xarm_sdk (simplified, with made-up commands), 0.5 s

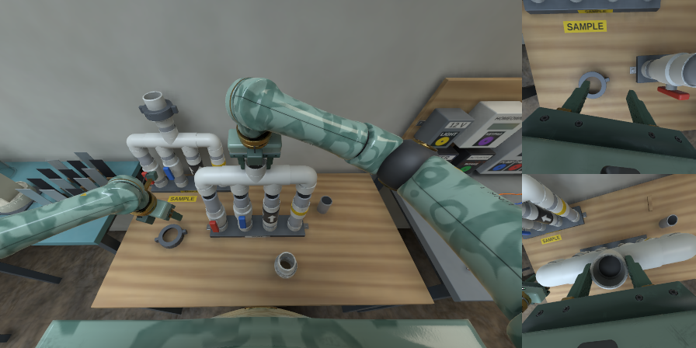R 453 14 1096, 25 1 -97, 1 -100 -1, 57. L 414 310 889, 25 -7 -96, -26 -96 0, 66. Base. Head 0 50. Camera 117 0 1457, 64 0 -77, 0 -100 0
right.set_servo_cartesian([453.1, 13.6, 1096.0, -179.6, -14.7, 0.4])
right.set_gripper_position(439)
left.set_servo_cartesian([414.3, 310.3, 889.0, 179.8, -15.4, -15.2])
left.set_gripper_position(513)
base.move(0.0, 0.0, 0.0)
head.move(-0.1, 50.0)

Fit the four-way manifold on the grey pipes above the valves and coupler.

right.set_servo_cartesian([447.3, 13.9, 1066.6, -179.6, -14.7, -0.1])
right.set_gripper_position(321)
left.set_servo_cartesian([413.9, 310.1, 889.3, 179.7, -15.3, -15.2])
base.move(0.0, 0.1, 0.0)
